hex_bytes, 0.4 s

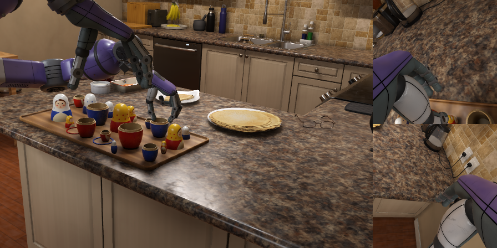R -124 167 681, 0 100 0, 93 0 36, 96, tips 15 -12 123, 21 106 124, 4 106 125, -13 107 122. L -56 389 1163, 0 100 0, -100 0 5, 35, tips 15 -22 124, 24 -71 126, 6 -73 125, -10 -40 66. Base. Camera 523, 1 33 94, 100 -4 0

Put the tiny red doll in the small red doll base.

8008008008008008000008008008008008008008008008008008008007147C4ACD8137F2989AE28007C67FE80081D7FD80080A7FE800800800800800800
